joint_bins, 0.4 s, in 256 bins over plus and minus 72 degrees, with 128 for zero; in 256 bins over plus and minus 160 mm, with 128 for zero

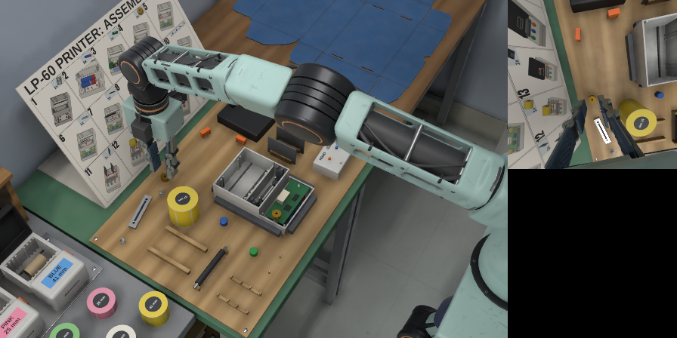R joints -12 71 -25 46 26 68 80, 707 38 50, -1 1 -100, -100 -6 1, 29. Torso joints 400. Base. Camera 120 628 1093, 32 -52 -79, -85 -53 0

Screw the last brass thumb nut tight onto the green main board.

128 129 128 129 128 125 129 53 128 128 128 128
